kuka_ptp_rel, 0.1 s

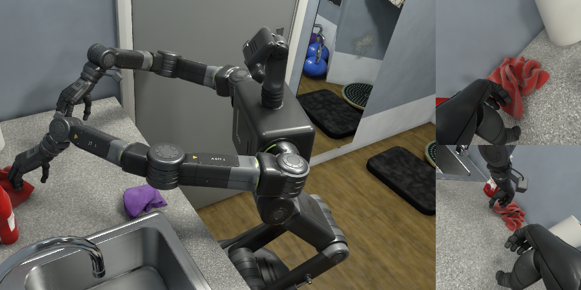R joints 82 49 -56 89 82 -69 -2, 590 -220 1029, 11 8 -99, 78 61 14, 46, tips 15 16 124, 21 77 126, 4 78 125, -13 78 122, -28 80 109. L joints 99 -5 -96 35 66 -61 52, 724 -16 969, 8 1 -100, -99 -6 -9, 46, tips 15 -16 124, 21 -77 125, 4 -77 125, -13 -78 122, -28 -80 110. Torso joints 252. Base. Camera 483 992 1920, -23 -74 -64, -97 23 9

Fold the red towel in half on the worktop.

R: GRIP(46.4)
L: PTP_REL {A1 -1.07, A2 -0.50, A3 -0.03, A4 -1.09, A5 -0.57, A6 0.92, A7 -0.10}
L: GRIP(46.1)
